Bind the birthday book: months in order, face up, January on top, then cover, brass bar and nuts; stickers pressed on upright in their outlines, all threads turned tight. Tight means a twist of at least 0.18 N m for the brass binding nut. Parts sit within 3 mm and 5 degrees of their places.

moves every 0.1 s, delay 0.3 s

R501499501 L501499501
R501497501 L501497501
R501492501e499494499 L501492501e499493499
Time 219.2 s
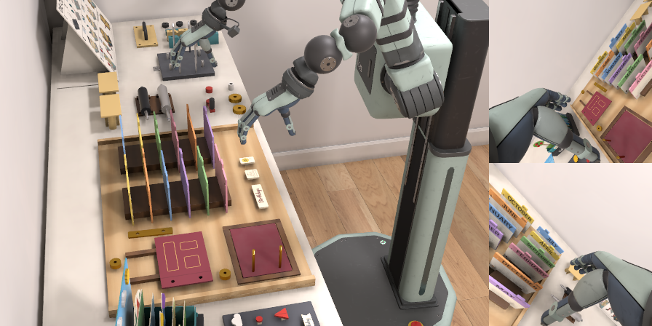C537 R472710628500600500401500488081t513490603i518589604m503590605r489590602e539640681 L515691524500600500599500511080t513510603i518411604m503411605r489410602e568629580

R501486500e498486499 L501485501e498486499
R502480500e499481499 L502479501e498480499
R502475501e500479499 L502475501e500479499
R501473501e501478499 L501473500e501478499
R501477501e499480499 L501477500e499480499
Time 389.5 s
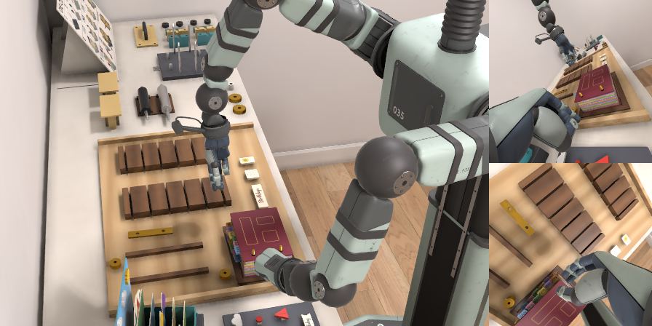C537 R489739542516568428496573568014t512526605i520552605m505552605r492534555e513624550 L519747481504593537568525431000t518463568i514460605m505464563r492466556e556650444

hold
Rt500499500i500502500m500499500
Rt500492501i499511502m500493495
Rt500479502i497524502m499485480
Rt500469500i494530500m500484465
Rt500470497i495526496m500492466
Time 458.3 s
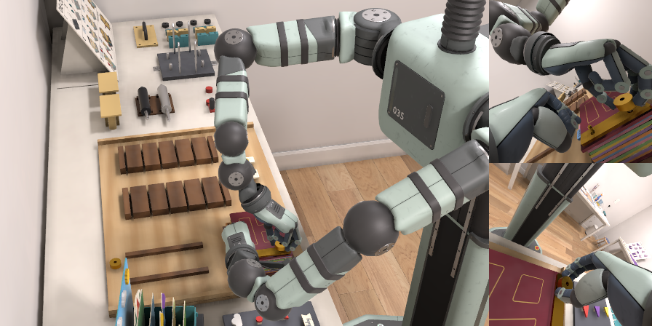C537 R524751508501600499595499470018t513523604i520553605m505555605r491535549e499669570 L503752508508580559532554422000t518464568i515463604m505464563r492466556e557692454

Rr500500499 L502505500
hold
Li500498501
Rt500507499
R501500500500503500500t500506499m500494498 Li500497501
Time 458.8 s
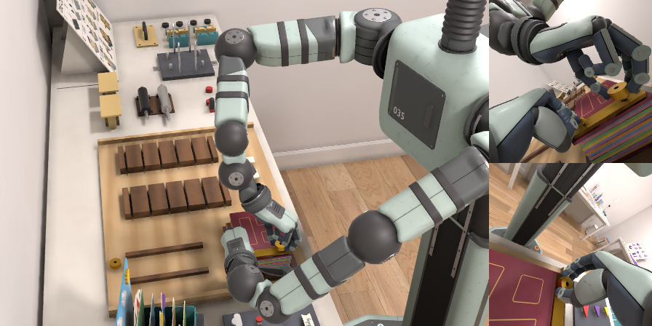C537 R524751508501600499595499470018t513523604i520553605m505555606r491536548e499669570 L503755508507580559532555422000t518464568i515462604m505464563r492466556e560698457

R501501500501521501500i499500500r500500501 Li499497501
R500501500501540501500t500506498m500495498 Li499497501
R500501500500548501500e508519548
R499501501500550500500r500499501
R499501501500551500500t500508498i500498499m499494497 L502501501
R499501500500551500500t500512497i500495499m499490496e511515526
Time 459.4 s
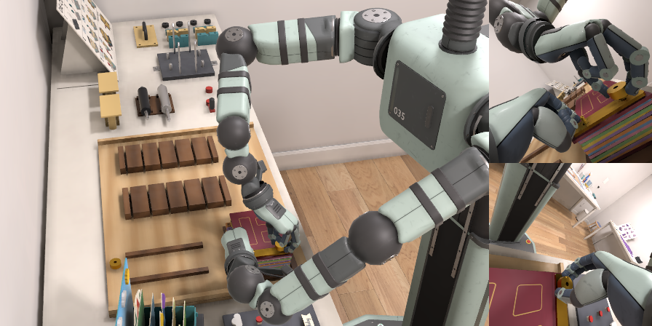C537 R524751508500600500571500429019t513523604i519553605m506555605r491536548e501674584 L503755508507580559532554422000t518463568i514460605m505464563r492466556e560698457

R499501501500551501500t501516495i499493498m499488495r500501499
R499501502500549501500t501519494i499492498m500487495
R499501502500543501500t501518494
R499501502500537500500t500517495r500501499e500513483
R500501502501532500500t500515495i499493498m499489496
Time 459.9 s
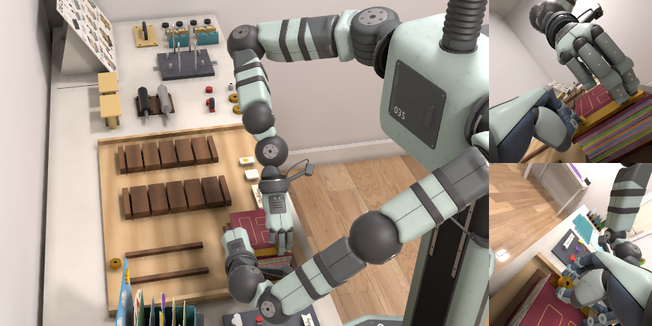C537 R524751507500600500494500400017t513525604i520553605m505556605r491535549e505681596 L503755508507580559532555422000t518463568i514459605m505464563r492466556e560698457

R500500502501526501500t500513496i499494498r500500499e494508467
R500501502500519501500t499511497i499495499m499490497
R500501502500515501500t499509498i499496499m499491497 Li500501500
R501500502501514500500
R503500499500513500500t499507498i499496499m499492497e495487448 Li500501499
